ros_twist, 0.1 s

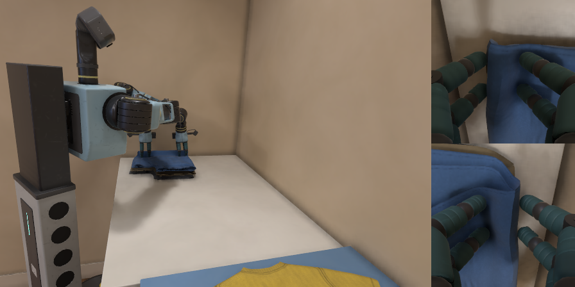R 445 218 56, 13 20 -97, 55 80 24, 30, tips 19 -23 132, 19 23 131, -19 23 131, -19 -23 131. L 609 103 57, 22 12 -97, -58 -78 -23, 29, tips 18 23 131, 19 -22 131, -19 -23 131, -19 22 131. Base. Camera -380 -898 492, 76 59 -26, 63 -78 7

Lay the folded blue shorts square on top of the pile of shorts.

right_twist: {linear: {x: 0.004, y: 0.006, z: 0.004}, angular: {x: 0.02, y: -0.02, z: 0.00}}
right_gripper: {position: 0.041}
right_thumb: {thumb_x: 0.000, thumb_y: -0.016, thumb_z: -0.004}
right_index: {index_x: 0.000, index_y: 0.012, index_z: -0.002}
right_middle: {middle_x: 0.000, middle_y: 0.010, middle_z: 0.000}
right_ring: {ring_x: 0.000, ring_y: -0.017, ring_z: 0.001}
left_twist: {linear: {x: 0.000, y: 0.005, z: 0.001}, angular: {x: 0.00, y: 0.00, z: 0.00}}
left_gripper: {position: 0.036}
left_thumb: {thumb_x: 0.000, thumb_y: 0.012, thumb_z: -0.001}
left_index: {index_x: 0.000, index_y: -0.015, index_z: 0.000}
left_middle: {middle_x: 0.000, middle_y: 0.000, middle_z: 0.000}
left_ring: {ring_x: 0.000, ring_y: 0.019, ring_z: 0.001}
cmd_vel: {linear: {x: 0.000, y: 0.000}, angular: {z: 0.00}}
